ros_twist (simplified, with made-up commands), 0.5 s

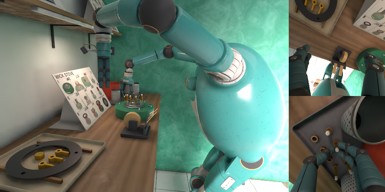R 635 -308 52, 9 1 -100, 97 -24 8, 3, tips 0 -12 146, 12 10 147, -12 5 146. L 501 287 263, 1 0 -100, 50 -87 1, 126, tips 0 75 145, 12 -74 147, -12 -74 147. Base. Camera 148 945 386, 26 -94 -24, -96 -27 4

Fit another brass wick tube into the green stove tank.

right_twist: {linear: {x: -0.004, y: 0.007, z: 0.074}, angular: {x: 0.00, y: 0.00, z: 0.03}}
right_gripper: {position: 0.000}
right_thumb: {thumb_x: 0.000, thumb_y: 0.001, thumb_z: -0.002}
right_index: {index_x: 0.000, index_y: -0.002, index_z: -0.002}
right_middle: {middle_x: 0.000, middle_y: -0.003, middle_z: 0.000}
left_twist: {linear: {x: 0.000, y: 0.000, z: 0.000}, angular: {x: 0.00, y: 0.00, z: 0.00}}
left_gripper: {position: 0.126}
left_thumb: {thumb_x: 0.000, thumb_y: 0.000, thumb_z: 0.000}
left_index: {index_x: 0.000, index_y: 0.000, index_z: 0.000}
left_middle: {middle_x: 0.000, middle_y: 0.000, middle_z: 0.000}
cmd_vel: {linear: {x: 0.000, y: 0.000}, angular: {z: 0.000}}
